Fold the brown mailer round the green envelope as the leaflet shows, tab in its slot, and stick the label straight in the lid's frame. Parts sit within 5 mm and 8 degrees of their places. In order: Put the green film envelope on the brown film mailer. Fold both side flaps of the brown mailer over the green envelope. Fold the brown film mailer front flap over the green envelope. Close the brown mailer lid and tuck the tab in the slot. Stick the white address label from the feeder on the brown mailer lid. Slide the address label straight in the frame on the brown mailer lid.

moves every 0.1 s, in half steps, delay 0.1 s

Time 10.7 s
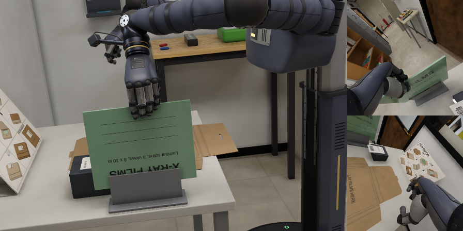C520 R446588649500600500428500431028t516517606i516577608m506544575r490540567l479539559e505562731 L471587518500600500489500599001t515462624i521447625m504446625r488446622l472447609e536527502

R517524507 L509446535502516498500e512440519
R531540511500496500500 L515476557502526498500
R539546513500496500500 L518494570502532496500
R539548513500496500500 L518498574504536496500
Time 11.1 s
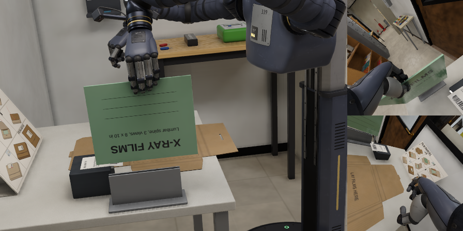C520 R451594650500600500430500429028t516517606i516577608m506544575r490540567l479539559e511559736 L474575527501600501504499600001t515462624i521446625m504446625r488447621l473448609e538513506

R537548513500496500500 L518500574504536496500
R537548513500496500500 L518500574504536498500e495488512
R539548513500496500500 L518500574504536498500
R539546515500496500500 L520500574504536496500
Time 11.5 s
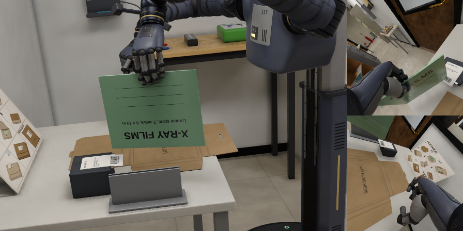C520 R460605653500600500432500427028t516517606i516577608m506544575r490540567l479539559e518553740 L478575544504600503532496595000t515462624i521446625m504446625r488447621l473448609e537511508

R537548515500496500500 L520500574504536496500
R537548513500496500500 L518500574504534496500
R537548511500496498500 L518500576504534496500
R535548513 L520500574504536496500e486492525
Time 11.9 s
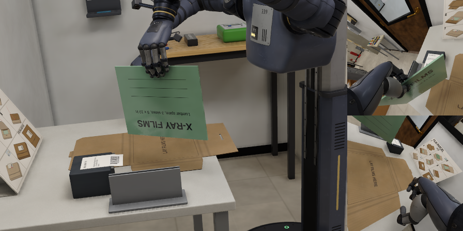C520 R468616656500600500434500425028t516517606i516577608m506544575r490540567l479539559e522548743 L482575561507600504556492583000t515462624i521446625m504446625r488447621l473448609e534510513

R533550513498496500500 L518500574504536498500e488490523
R529550510 L518500574504536498500
R523552508500498500500 L520500574504536496500
R516556505 L518500574504536496500
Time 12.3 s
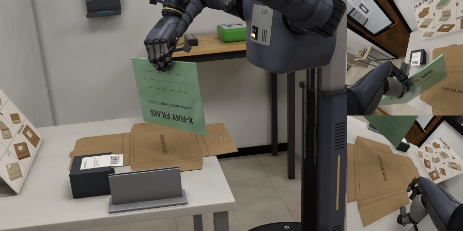C520 R475627659500600500436500423028t516517606i516577608m506544575r490540567l479539559e523547743 L487575577511599504576489564000t515462624i521446625m504446625r488447621l473448609e530509518

R510560503 L518500574504534498500e476512528
R504560500 L518500576504534498500
R502560500 L518500576504536496500
R502558500 L518500574504536496500
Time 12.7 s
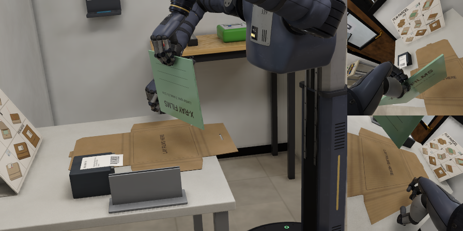C520 R477640659500600500436500423028t516517606i516577608m506544575r490540567l479539559e521555742 L491575594514599504590486541000t515462624i521446625m504446625r488447621l473448609e525511526

R500546500 L518502572504534496500
R500530500 L517508568504532498500
R500520500 L514528553504526498500
R500514500 L511552537502518498500
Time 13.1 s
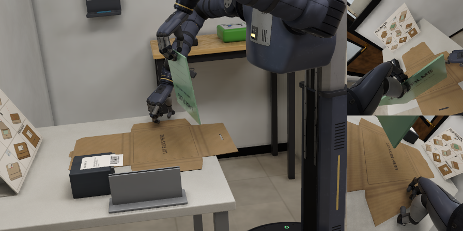C520 R477650659500600500436500423028t516517606i516577608m506544575r490540567l479539559e521561741 L495577609517599502597483516000t515462624i521446625m504446625r488447621l473448609e520514533

R500512500 L507578519502510500500e478534518
R500512500 L502588506
R502510500 L500556500
L500518498
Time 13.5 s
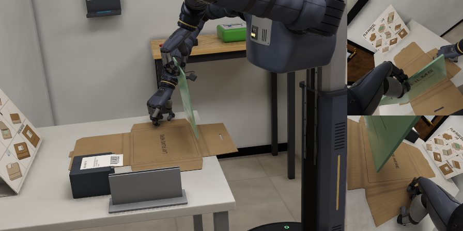C520 R477651659500600499436499423028t516517606i516576607m506544575r490540567l479539559e521562740 L496592613517599502598483509001t515462624i521446625m504446625r488447621l473448609e517520536

Rt501500500
hold
Ri500500501
hold
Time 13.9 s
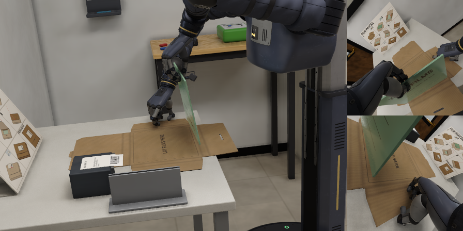C520 R477651659500600500436500423028t516518606i516577607m506544575r490540567l479539559e521562740 L496594613517599502598483510000t515462624i521446625m504446625r488447621l473448609e516521536

L496500500
L496500498
L496500498
hold
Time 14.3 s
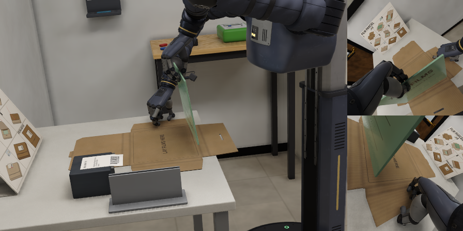C520 R477651659500600500436500423028t516518606i516577607m506544575r490540567l479539559e521562740 L496594613517599502598483510001t515462624i521446625m504446625r488447621l473448609e516521536

hold
Rt501499501
L498506500500502498500
Ri500500502 L498520500
